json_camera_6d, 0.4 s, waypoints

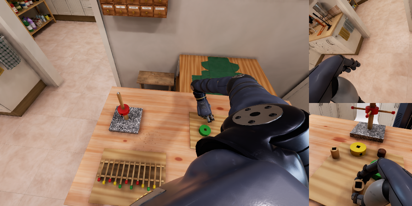R 353 86 837, 54 55 64, -12 80 -59, 21, tips 15 28 124, 24 64 125, 6 64 125, -10 41 58, -21 41 53. L -572 103 250, 0 60 80, 58 65 -49, 96, tips 15 12 123, 21 -106 124, 4 -106 125, -13 -107 122, -28 -104 102. Base. Head -35 53. Camera 769, 0 -60 -80
{"right": {"position": [0.353, 0.086, 0.837], "rotation": [0.833, -0.246, -0.496, -0.116, 0.799, -0.590], "gripper": 0.021, "thumb": [0.015, 0.028, 0.124], "index": [0.024, 0.064, 0.125], "middle": [0.006, 0.064, 0.125], "ring": [-0.010, 0.041, 0.058], "little": [-0.021, 0.041, 0.053]}, "left": {"position": [-0.572, 0.103, 0.250], "rotation": [0.814, -0.465, 0.347, 0.580, 0.652, -0.488], "gripper": 0.096, "thumb": [0.015, 0.012, 0.123], "index": [0.021, -0.106, 0.124], "middle": [0.004, -0.106, 0.125], "ring": [-0.013, -0.107, 0.122], "little": [-0.028, -0.104, 0.102]}, "base": [0.000, 0.000, 0.000], "head": [-0.619, 0.929]}

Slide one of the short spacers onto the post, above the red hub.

{"right": {"position": [0.353, 0.075, 0.822], "rotation": [0.833, -0.245, -0.496, -0.117, 0.799, -0.590], "gripper": 0.006, "thumb": [0.017, 0.045, 0.119], "index": [0.023, 0.055, 0.123], "middle": [0.006, 0.056, 0.122], "ring": [-0.010, 0.041, 0.057], "little": [-0.021, 0.041, 0.051]}, "left": {"position": [-0.571, 0.103, 0.250], "rotation": [0.814, -0.465, 0.347, 0.580, 0.652, -0.488], "gripper": 0.096, "thumb": [0.015, 0.012, 0.123], "index": [0.021, -0.106, 0.124], "middle": [0.004, -0.106, 0.125], "ring": [-0.013, -0.107, 0.122], "little": [-0.028, -0.104, 0.102]}, "base": [0.000, 0.000, 0.000], "head": [-0.617, 0.929]}
